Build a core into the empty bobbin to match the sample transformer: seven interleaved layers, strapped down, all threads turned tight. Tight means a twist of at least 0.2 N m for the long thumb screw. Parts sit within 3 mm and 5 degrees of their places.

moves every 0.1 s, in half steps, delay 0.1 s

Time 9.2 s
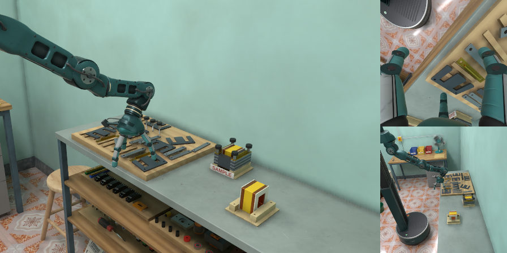C521 R449647554500600500554500584148t500416653i573542653m427542653e416565525

hold
R500496500499494501500
R501488501497488503500
R513478498497476503500
R529470492497464503500
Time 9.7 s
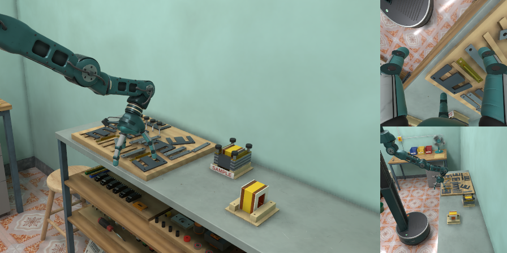C521 R449645554499600499549502587148t500416653i573542653m427542653e416563526

R553466481499458501500
R575462468503456497500
R589462456503456494500
R595462449504458493500
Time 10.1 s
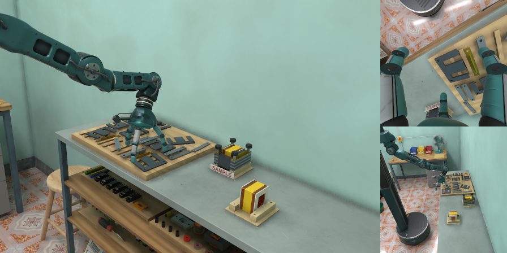C521 R462638549499600499520501598148t500416653i573542653m427542653e419562525

R598462443502460491500
R595464438500462494500
R593466434498462496500
R592468429498460496500
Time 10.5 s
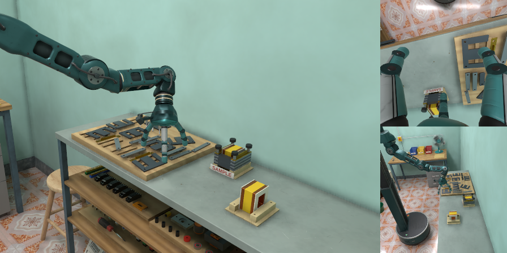C521 R483630537503600501490499600148t500416653i573542653m427542653e425562517

R589474424497460497500
R584478417497458497500
R578480412497456500500
R572480406499452501500
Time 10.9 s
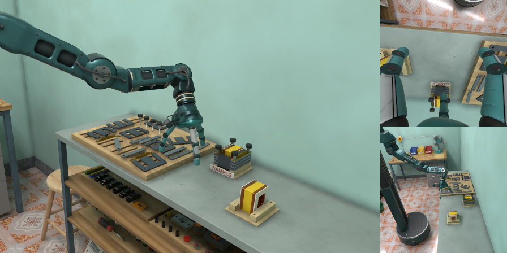C521 R501624520504600500460501592148t500416653i573542653m427542653e432559508

R565480408499452501500
R554484414497454503500
R542488433497462503500
R528494455500474503500
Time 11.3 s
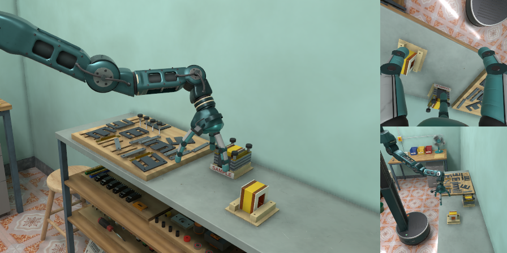C521 R514621501500600500432501573148t500416653i573542653m427542653e438558497

R513498477500486500500
R505498491
hold
hold
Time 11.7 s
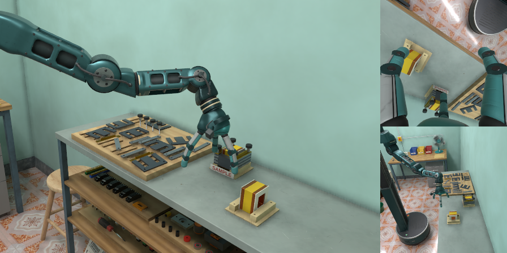C521 R517620496500600500425500566148t500416653i573542653m427542653e440557492

hold
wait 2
B500500499
B501500493
B503500483
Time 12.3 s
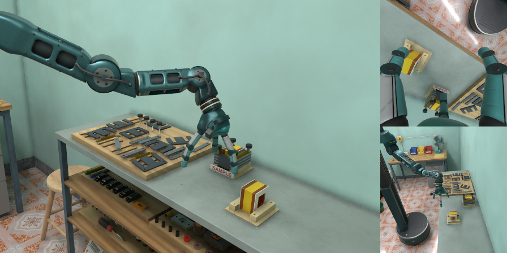C521 R517620496500600500425500567148t500416653i573542653m427542653e440557492

B505500470
R501502498 B507500459
R503502497 B508500449
B509499440
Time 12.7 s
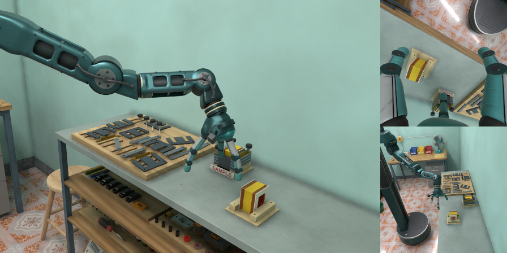C521 R521620485500600499431501572148t500416653i573542653m427542653e443557487

B511499432
R499498497 B512499427
B512499424
B513499422
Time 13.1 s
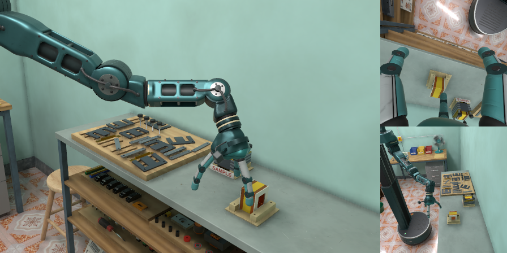C521 R526620456500600500446500584148t500416653i573542653m427542653e450557473

B513499421
B513499422
B512499425
B511499430
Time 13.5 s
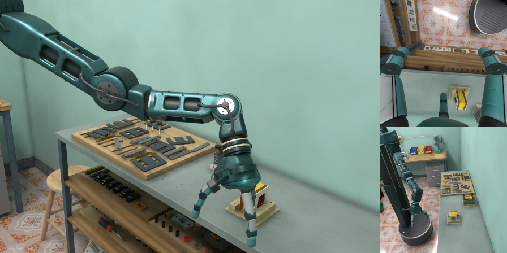C521 R524620420500600500467500595148t500416653i573542653m427542653e455557455

B510499436
B509499445
R500500502 B508499454
B506500465
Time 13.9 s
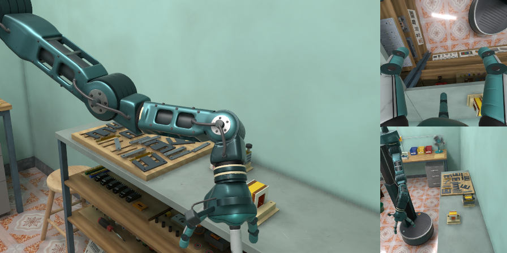C521 R516620392500600500486500599148t500416653i573542653m427542653e455557439

B504500476
R500500504 B502500488
R500498504 B503500501
B509500516
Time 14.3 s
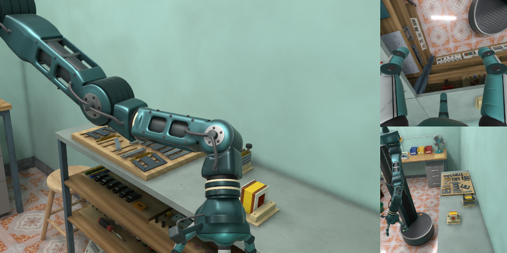C521 R512620381500600500494500600148t500416653i573542653m427542653e455557433

B518500532
R508502506 B527501547
B534502560
R510504508500498502500 B539502569
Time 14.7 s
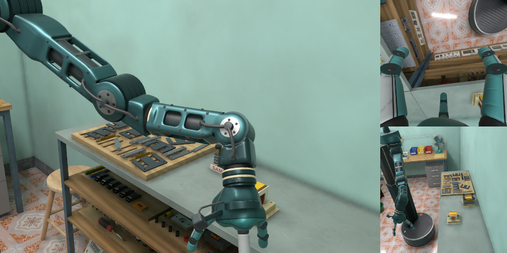C521 R524620395501600500486500599148t500416653i573542653m427542653e464557442

B542503572
B543503573
B541503570
B537502563
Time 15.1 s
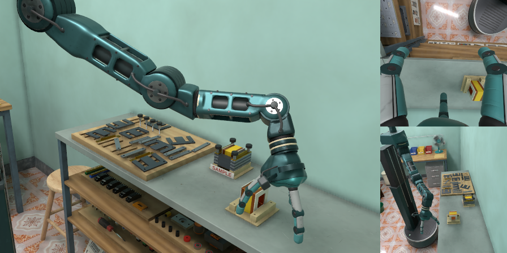C521 R554620435499600500465500594148t500416653i573542653m427542653e484557467

B531502553
R497498497 B524501540
R496498494 B515501525
hold
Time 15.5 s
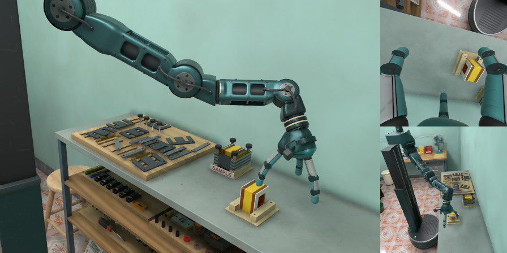C521 R570620469499600499450500587148t500416653i573542653m427542653e496557490

R495496491501502498500
hold
hold
hold
